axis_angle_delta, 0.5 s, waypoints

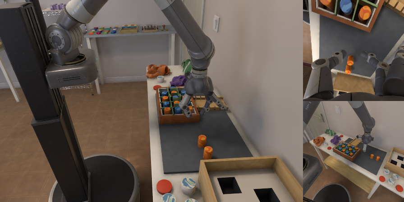R 551 -289 946, 0 -2 -100, 100 4 0, 41, tips 0 -33 176, 30 125 157, 0 32 179, -30 122 160. Camera 198 -930 1453, 20 82 -53, 97 -26 -4

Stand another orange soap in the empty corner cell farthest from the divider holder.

position: -0.5 -8.7 -2.2; rotation: 0.91 -0.32 -0.28 1.0; gripper: 4.1; thumb: 0.0 0.0 0.0; index: 0.0 -0.1 0.1; middle: 0.0 0.0 0.0; ring: 0.0 0.3 -0.3
